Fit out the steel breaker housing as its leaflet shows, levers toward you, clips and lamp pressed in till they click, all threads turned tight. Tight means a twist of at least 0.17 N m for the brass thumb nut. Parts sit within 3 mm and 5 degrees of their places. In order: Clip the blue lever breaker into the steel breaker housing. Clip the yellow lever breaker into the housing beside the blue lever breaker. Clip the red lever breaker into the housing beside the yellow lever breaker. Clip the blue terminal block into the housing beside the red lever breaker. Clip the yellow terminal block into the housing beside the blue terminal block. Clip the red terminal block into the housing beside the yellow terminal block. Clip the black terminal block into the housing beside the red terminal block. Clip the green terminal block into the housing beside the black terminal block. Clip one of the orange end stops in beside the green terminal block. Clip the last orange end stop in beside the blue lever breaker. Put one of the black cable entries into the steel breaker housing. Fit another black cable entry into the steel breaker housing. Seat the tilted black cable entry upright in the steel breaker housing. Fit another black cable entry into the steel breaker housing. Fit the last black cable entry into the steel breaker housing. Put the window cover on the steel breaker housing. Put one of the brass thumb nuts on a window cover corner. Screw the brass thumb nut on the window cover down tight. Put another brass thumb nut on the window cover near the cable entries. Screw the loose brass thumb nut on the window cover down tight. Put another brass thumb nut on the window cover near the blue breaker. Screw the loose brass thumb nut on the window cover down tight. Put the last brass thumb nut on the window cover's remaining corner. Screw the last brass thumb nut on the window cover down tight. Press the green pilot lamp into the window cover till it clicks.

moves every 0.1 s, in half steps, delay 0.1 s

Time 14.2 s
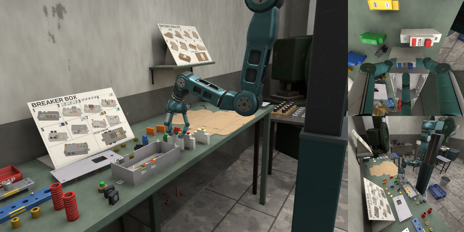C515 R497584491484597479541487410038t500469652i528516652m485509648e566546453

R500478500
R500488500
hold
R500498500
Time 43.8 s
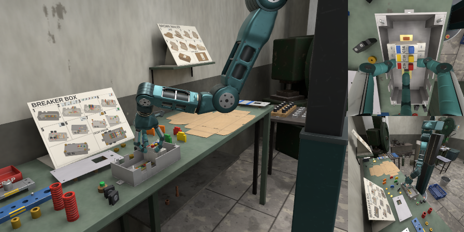C515 R473590460501600503535502406038t500469651i528516650m484509648e543540445

hold
R502514500
R502504500
R502498500
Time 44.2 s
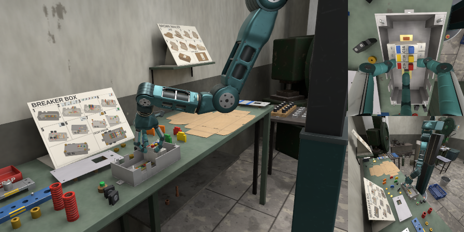C515 R473589460502600503535502406038t500469651i528516650m484509648e543540445

R502494500t500507498i491495498
R502494500t500502499i497498499
R500494500t500500499i500500499
Rt500499499i501501499m499501500
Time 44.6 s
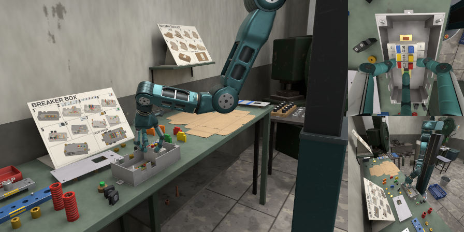C515 R473589459502600502535501406039t500468652i529517651m484509648e543540445

Rt500499499i501501499m498501500
Rt500499500i501501500m497501500
R500496500
R500484500
